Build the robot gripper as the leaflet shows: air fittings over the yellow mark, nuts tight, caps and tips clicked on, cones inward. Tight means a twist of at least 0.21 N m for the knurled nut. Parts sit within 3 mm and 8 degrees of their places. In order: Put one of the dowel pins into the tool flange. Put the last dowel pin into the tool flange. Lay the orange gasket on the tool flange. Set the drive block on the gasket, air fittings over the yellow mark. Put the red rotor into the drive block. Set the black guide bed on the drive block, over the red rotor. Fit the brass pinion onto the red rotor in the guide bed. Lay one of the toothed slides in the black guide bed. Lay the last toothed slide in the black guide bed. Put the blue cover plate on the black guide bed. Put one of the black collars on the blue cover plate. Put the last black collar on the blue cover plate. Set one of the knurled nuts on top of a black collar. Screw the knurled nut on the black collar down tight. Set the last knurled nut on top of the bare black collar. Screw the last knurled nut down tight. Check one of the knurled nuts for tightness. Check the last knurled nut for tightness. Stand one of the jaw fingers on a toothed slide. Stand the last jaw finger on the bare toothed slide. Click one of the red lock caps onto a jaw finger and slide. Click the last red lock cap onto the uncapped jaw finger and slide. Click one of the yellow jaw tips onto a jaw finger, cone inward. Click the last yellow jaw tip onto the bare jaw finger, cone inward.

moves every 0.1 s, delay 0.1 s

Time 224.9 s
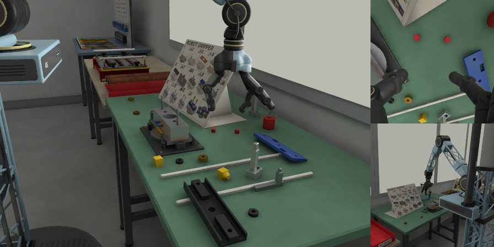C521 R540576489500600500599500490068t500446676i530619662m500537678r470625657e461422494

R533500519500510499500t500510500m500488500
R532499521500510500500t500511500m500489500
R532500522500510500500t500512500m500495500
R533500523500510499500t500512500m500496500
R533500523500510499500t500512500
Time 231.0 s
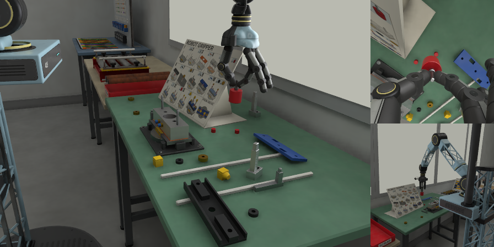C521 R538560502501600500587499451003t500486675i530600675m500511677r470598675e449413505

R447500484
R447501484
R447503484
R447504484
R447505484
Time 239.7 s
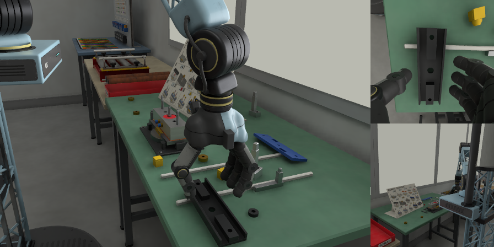C521 R516589390501600509594496535071t500451676i530545678m500545678r470545678e452430426

R500503498
hold
hold
hold
R500503500499500500500
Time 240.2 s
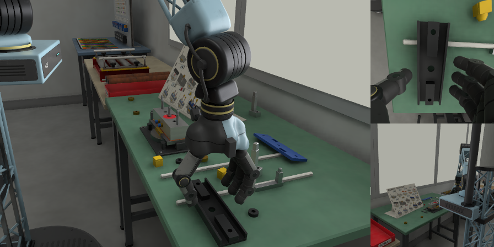C521 R516591389502600509593495535071t500451676i530545678m500546678r470545678e453432423

R501508500
R501515500499501499500
R500519500
R499515500
R500508500
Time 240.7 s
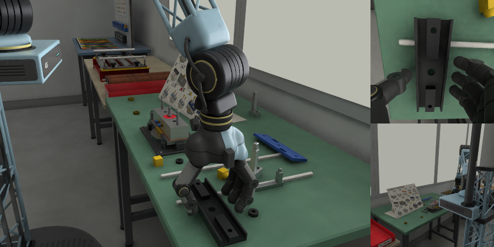C521 R516598388503600508594495535071t500452676i530545678m500546678r470545678e456437422

hold
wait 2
R500500501t500503500i500497500m500497500r500497500
Rt500505500i500495500m500495500r500495500
Rt500505500r500495500
Rt500505500i500496500m500495500r500495500
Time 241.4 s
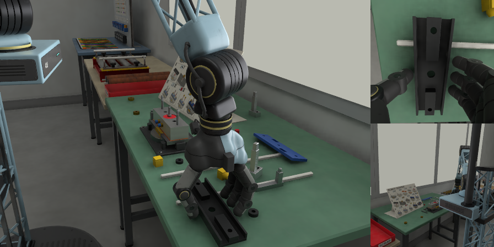C521 R516598389503600508594495535064t500455676i530542678m500542678r470542678e456437422

Rt500505500i500496500m500495500r500495500
Rt500505500i500496500m500495500r500495500
Rt500500499i500496500m500495500r500495500
Rt500499500i500496500m500495500r500499500
Ri500496500m500501500
Ri500496500r500501500
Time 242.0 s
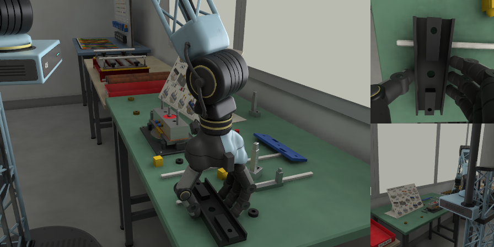C521 R516598389503600508594495535056t500457676i530536678m500536678r470537678e456437422

Rt500504499i500499500m500498499r500498499
Rt500512498i500496499m500493499r500494499
Rt500519496i500492498m500489498r500490498
Rt500520495i500491498m500490498r500490498
Rt500520495i500490498m500489498r500489498
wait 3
R500499500
R500497500
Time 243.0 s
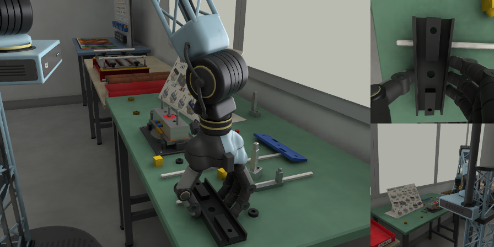C521 R516598389503600508594495535053t500459675i530535678m500535678r470535678e456437422

R500490500
R500480500
R500467500
R500455500
R499447500
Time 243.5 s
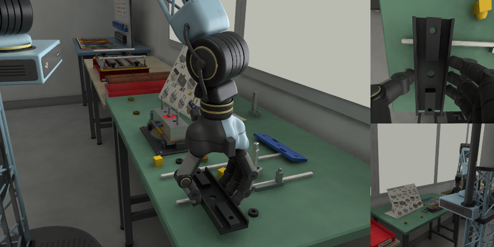C521 R516586388503600508594494535053t500459675i530535678m500535678r470535678e451429425

R499444501
R499448505e483472521
R497456512500500501500e485474523
R493469525
R489483538499500500500
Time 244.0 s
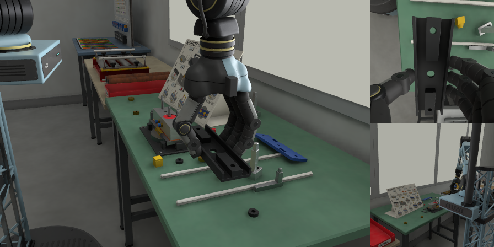C521 R515562394503600507594495535053t500459675i530535678m500535678r470535678e442414436

R486494548
R485498554
R485499554499500501500
R484499554
R484499555499499500500
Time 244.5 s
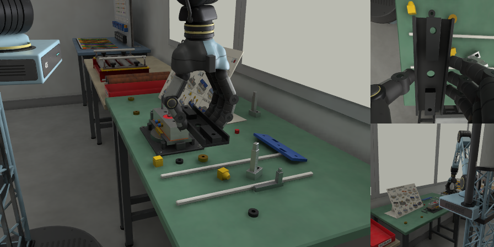C521 R507560421503600505594495535053t500459675i530535678m500535678r470535678e436404451

R484499554
R485499554
R485499554500500500500
R485500554499500500500
R484499553
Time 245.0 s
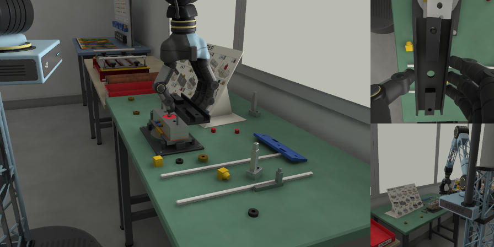C521 R500560449504600503593495535053t500459675i530535678m500535678r470535678e430398465

R485499554
R484499554500500500500
R485500553
R485501553499500500500
R487505545
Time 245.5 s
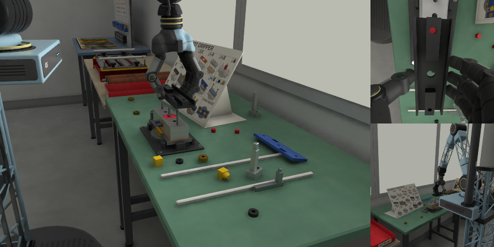C521 R492561477505600502593495535053t500459675i530535678m500535678r470535678e425394480

R490510534
R493512520
R498510509
R499505503
R500502500
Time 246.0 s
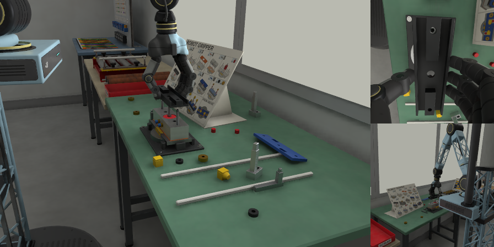C521 R489565487504600501593495535053t500459675i530535678m500535678r470535678e428396485

hold
hold
R500499500
R500500500500500499500
R500501500
R500502500500500499500
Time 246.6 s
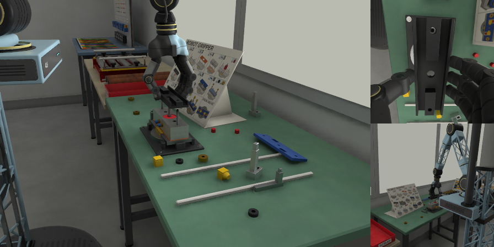C521 R489566487505600502593494535053t500459675i530535678m500535678r470535678e428396484

R500503500500500499500
R499503499
R499504499
R500504500
R500504501
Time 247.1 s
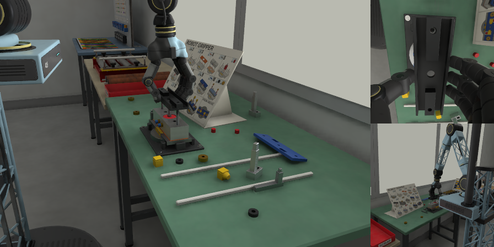C521 R489568487506600502593494535053t500459675i530535678m500535678r470535678e430397484

R500503500
R499503500
R500503500
hold
hold
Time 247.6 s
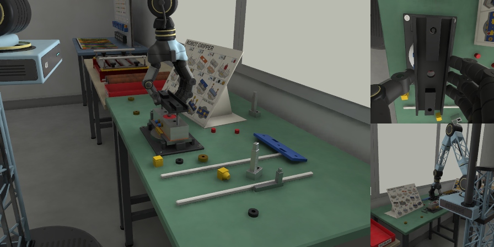C521 R489570487506600502593494535053t500459675i530535678m500535678r470535678e432397484

hold
R500501500
R500503500
R500509500
R500514500
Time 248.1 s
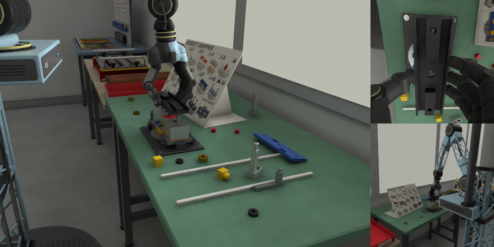C521 R489571487506600502593494535053t500459675i530535678m500535678r470535678e433398484

R500518500
R500518500
R499514500
R499509500
R500505499
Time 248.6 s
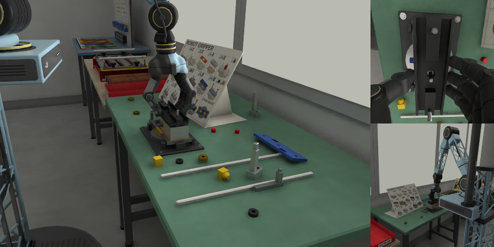C521 R489579487506600502593494535053t500459675i530535678m500535678r470535678e440403484

R500502499500500499500
hold
hold
hold
R500501500t500510498i500495499m500494499r500494499
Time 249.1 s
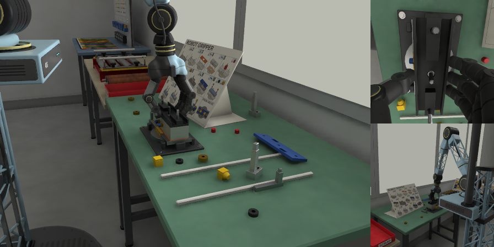C521 R489580487507600502593493535053t500459675i530535678m500535678r470535678e441403484

Rt500499500i500499500m500499500r500499500
Ri500501500m500501500r500501500
R500500500
R499497500t500499500i500501500m500501500r500501500
R500494500i500501500m500501500r500501500
R500486500t500496500i500505500m500505500r500505500
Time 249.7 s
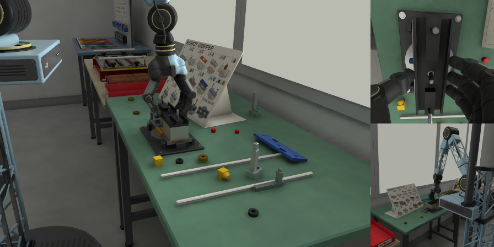C521 R489579487507600502593493535057t500456676i530537678m500537678r470537678e440403484

R500479500t500495500i500507500m500507500r500506500
R500480500t500496500
R500487500t500499500m500503500r500503500
Rt500501500
R500498500
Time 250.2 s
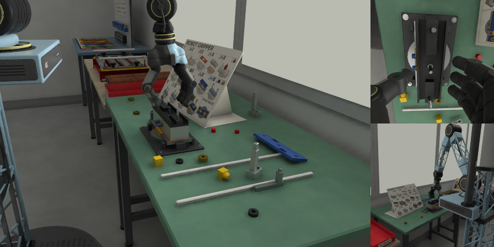C521 R489572487507600502593493535067t500453675i530543678m500543678r470543678e433398484

hold
hold
Rr500501500
Rt500494503i500513502m500507502r500511502
Rt500478505i500538501m500522504r500534501
Rt500463503i500556494m500532503r500565488
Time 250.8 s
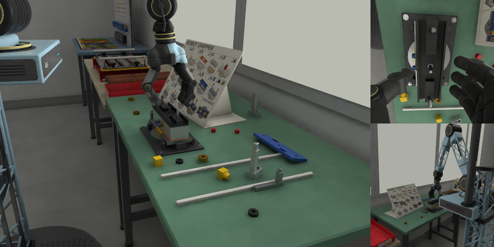C521 R489571487507600502593493535074t500450677i530551679m500547679r470550680e433398484

Rt500462498i500556484m500538498r500564479
Rt500476496i500539482r500536485
Rt500487496r500516490
Rt500492497i500512491m500505498r500507495
Rt500496498i500509493m500502499r500507495
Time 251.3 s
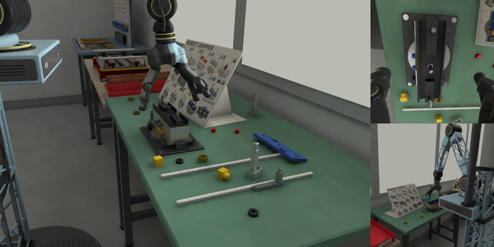C521 R489571487507600502593493535153t500409677i530619662m500590679r470619661e433398484

Rt500500499i500506495m500499499r500506495
R499500502t500505500m500495500
R497499505t500508500m500492500
R494498510t500510500m500491500
R491497515500500501500t500510500m500490500
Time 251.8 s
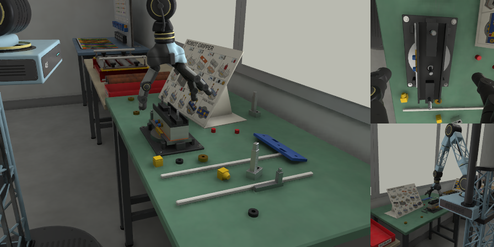C521 R488571488507600502593493535145t500415676i530625657m500583678r470625657e433398485

R488496520t500509500m500490500
R485496524499500501500t500507500m500490500
R482495528t500506500m500489500
R481495530500500501500t500506500m500489500
R481496531500500502500t500507499m500489500
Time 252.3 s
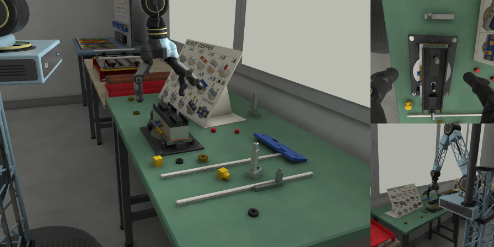C521 R480569502506600501593494535114t500427677i530625657m500565678r470625657e426395494

R480497531t500507499m500489500
R481498532t500508499m500489500
R481499531500500501500t500508500m500489500
R481500530500500502500t500509500m500489495
R481502530t500509500m500488490
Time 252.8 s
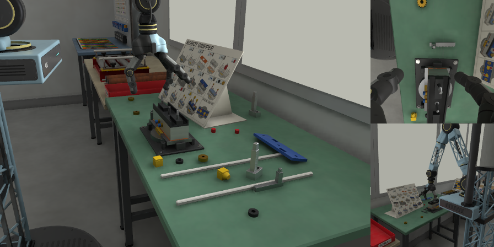C521 R470568519503600500594497535086t500438676i530625657m500547677r470625657e420394503

R482507529t500510500m500489486
R484513527500499501500t500509500m500490487
R485518524t500509498m500491492
R486521523500500501500t500510492m500490496
R486524522t500511488m500497499
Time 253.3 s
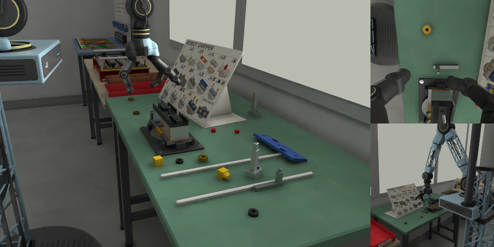C521 R461575532502600500594499535054t500453674i530625657m500530661r470625657e422398515

R487526521501500501500t500511484m500497499
R488527520t500510489m500497500
R488527519500500501500t500509494m500497500
R489525518t500507498
R490523516t500503501
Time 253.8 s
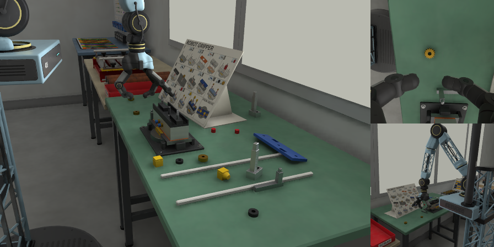C521 R455588542500600499594500535035t500468657i530625657m500526660r470625657e429406526

R493518512t500496503i500498502m500495498r500498502
R494514508t500502500i500500501m500501500r500500501
R497510505m500501500
R499506502t500504499m500502501
hold
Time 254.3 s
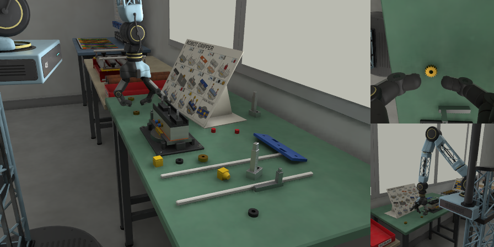C521 R452596547500600499594500535032t500470658i530624657m500525660r470624658e433413535

Ri500501499r500502498
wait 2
R500504499i500502498
R500508498
R500514498501500501500
R500518498
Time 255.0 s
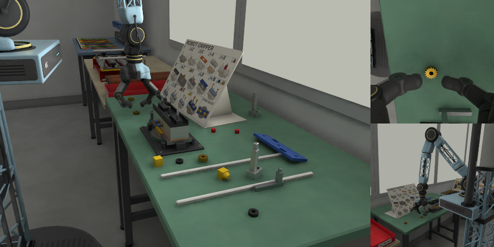C521 R452599547500600500594500535031t500472658i530623659m500525660r470623659e437416535

R500515498
R500508500
R499502500
hold
hold
